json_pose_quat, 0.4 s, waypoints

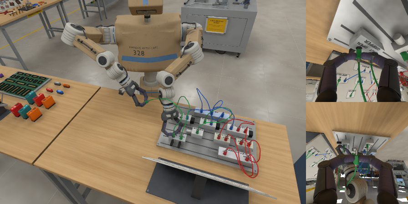R 441 -19 182, 16 60 -79, -96 26 0, 7, tips 0 -13 129, 0 10 130. L 570 118 61, 44 12 -89, -33 94 -3, 7, tips 0 16 130, 0 -7 131. Base. Camera 1181 42 871, -73 -2 -68, 1 100 -4
{"right": {"position": [0.441, -0.019, 0.182], "rotation": [0.261, -0.574, 0.750, 0.198], "gripper": 0.007, "thumb": [0.000, -0.013, 0.129], "index": [0.000, 0.010, 0.130]}, "left": {"position": [0.570, 0.118, 0.061], "rotation": [0.235, -0.165, 0.958, 0.024], "gripper": 0.007, "thumb": [0.000, 0.016, 0.130], "index": [0.000, -0.007, 0.131]}, "base": [0.000, 0.000, 0.000]}

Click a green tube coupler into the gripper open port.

{"right": {"gripper": 0.000, "thumb": [0.000, 0.002, 0.118], "index": [0.000, -0.012, 0.114]}, "left": {"position": [0.569, 0.118, 0.050], "rotation": [0.248, -0.166, 0.954, 0.021], "gripper": 0.000, "thumb": [0.000, 0.001, 0.119], "index": [0.000, 0.019, 0.110]}}
